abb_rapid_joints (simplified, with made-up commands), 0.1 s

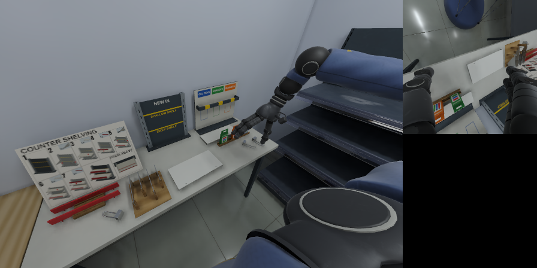R joints 50 104 -36 130 -75 34 53, 454 -497 250, 10 43 -90, 23 87 44, 152, tips 0 -92 177, 15 90 178, -15 90 178. Torso joints 628. Base. Camera 128 -51 657, 70 -38 -61, -48 -88 0
MoveAbsJ [49.6,103.5,-36.1,129.7,-74.7,33.5,53.3], v10, fine, tool0;
g_MoveTo 152.3;
Set_thumb [0.0,-91.8,176.7];
Set_index [15.2,90.2,178.2];
Set_middle [-15.2,90.2,178.2];
Set_torso [627.8];
Set_base [0.0,0.0,0.0];

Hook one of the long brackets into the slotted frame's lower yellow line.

MoveAbsJ [53.9,100.6,-40.6,130.2,-74.7,32.5,54.8], v200, fine, tool0;
Set_base [0.0,0.2,0.0];
